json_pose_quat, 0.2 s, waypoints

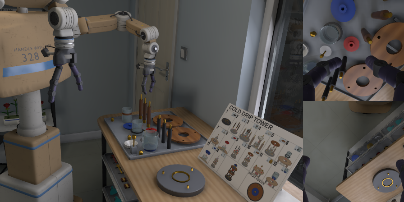R 365 -182 398, 0 0 -100, 0 100 0, 126, tips 0 -74 146, 0 74 147. L 391 461 236, 0 -1 -100, 17 99 -1, 35, tips 0 26 146, 0 -25 146. Base. Camera 954 -903 687, -35 88 -33, 92 38 5
{"right": {"position": [0.365, -0.182, 0.398], "rotation": [0.001, 0.000, -1.000, 0.000], "gripper": 0.126, "thumb": [0.000, -0.074, 0.146], "index": [0.000, 0.074, 0.147]}, "left": {"position": [0.391, 0.461, 0.236], "rotation": [0.001, -0.085, -0.996, 0.005], "gripper": 0.035, "thumb": [0.000, 0.026, 0.146], "index": [0.000, -0.025, 0.146]}, "base": [0.000, 0.000, 0.000]}

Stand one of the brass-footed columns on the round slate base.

{"right": {"position": [0.366, -0.182, 0.398]}, "left": {"position": [0.388, 0.495, 0.212], "rotation": [0.003, -0.013, -1.000, 0.001]}}
